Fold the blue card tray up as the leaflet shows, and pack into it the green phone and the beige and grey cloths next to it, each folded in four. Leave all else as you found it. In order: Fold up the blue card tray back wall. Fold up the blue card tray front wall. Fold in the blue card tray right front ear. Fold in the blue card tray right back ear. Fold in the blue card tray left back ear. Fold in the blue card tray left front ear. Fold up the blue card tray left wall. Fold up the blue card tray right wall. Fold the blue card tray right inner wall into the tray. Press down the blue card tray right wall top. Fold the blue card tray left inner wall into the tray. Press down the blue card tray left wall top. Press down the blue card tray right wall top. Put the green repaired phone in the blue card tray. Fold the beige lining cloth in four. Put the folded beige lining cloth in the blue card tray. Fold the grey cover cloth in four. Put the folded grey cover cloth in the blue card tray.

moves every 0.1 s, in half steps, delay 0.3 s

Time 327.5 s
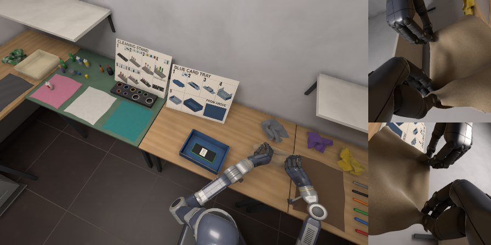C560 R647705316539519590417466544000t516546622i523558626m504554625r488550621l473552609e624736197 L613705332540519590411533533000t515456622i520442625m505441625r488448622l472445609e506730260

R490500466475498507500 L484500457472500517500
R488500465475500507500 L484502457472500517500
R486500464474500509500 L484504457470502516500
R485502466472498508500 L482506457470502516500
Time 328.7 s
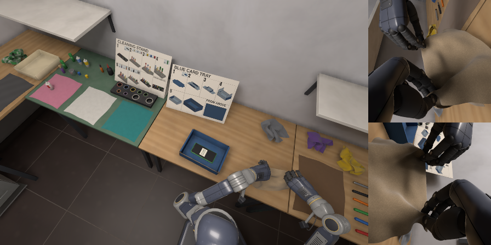C560 R638710293528570566421478557000t516546622i523558626m504554625r488550621l473552609e627736203 L602714305525579556403518519000t515456622i520442625m505442625r488448622l472445609e511729268

R507544519476500511500 L516542538479500508500
R513548533476500511500 L518538543481500509500
R519548541476500511500 L520534546481500509500
R525546549476498511500 L520534546481500507500
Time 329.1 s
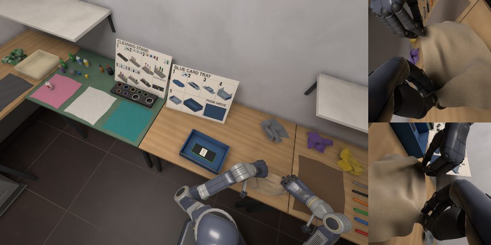C560 R637718290522584550423483561000t516546622i523558626m504554625r488550621l473552609e629736207 L604724310518590541402513515000t515456622i520442625m505442625r488448622l472445609e512726276

R528544554476498510500 L520534544483500507500
R527544556476500510500 L518534543483500507500
R524544558476500510500m501495498 L518536545481500507500
R523542557478500510500 L519536548481500507500
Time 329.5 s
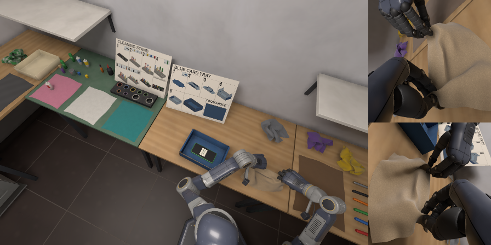C560 R641729300514593533424488564000t516546622i523558626m504554625r488550621l473552609e635733218 L608733319511596526401508514000t515456622i520442625m505442625r488448622l472445609e516720286

R521542554478500510500 L519532548483500507500
R522538553481500509500r500499500 L518530543485500508500
R521532548483500507500 L516526536488500507500
R516522536488500507500 L511518526491498503500
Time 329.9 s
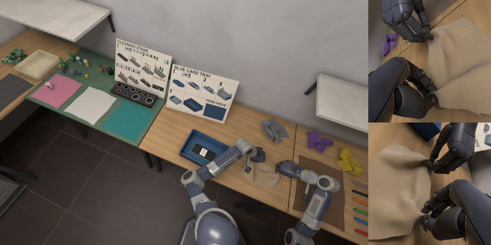C560 R646738310507598517425494565000t516546622i523558626m504554625r488550621l473552609e640730228 L612740327506599513401504513000t515456622i520442625m505442625r488448622l472445609e521716292

R510512524493500504500 L506512516493498502500
R505506510 L502506507
R501504502
hold
